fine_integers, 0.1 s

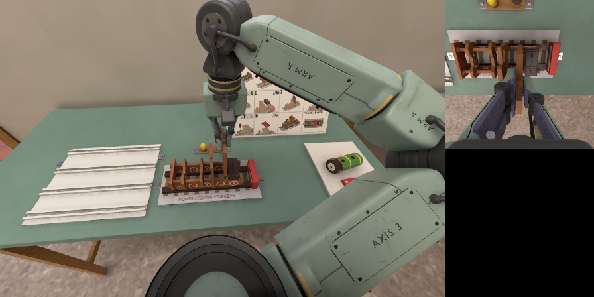R 545 -36 186, -1 0 -100, -1 -100 0, 8. Base. Head -5 48. Camera 234 -7 500, 67 -6 -74, -8 -100 0
54536,-3608,18609,-31408,155,86,801,0,0,0,-841,8360

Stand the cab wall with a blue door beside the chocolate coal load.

54562,-3730,16418,-31403,182,88,863,-3,-7,-1,-836,8361
